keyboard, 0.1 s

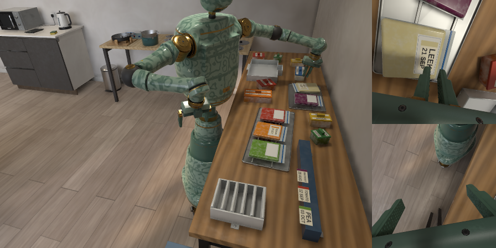R 0 608 935, -10 94 33, 96 0 29, 110. L 781 724 1627, -21 98 4, -95 -21 21, 14. Base. Camera 1702, -3 55 83, 100 6 0

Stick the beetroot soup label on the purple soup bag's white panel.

L> r1
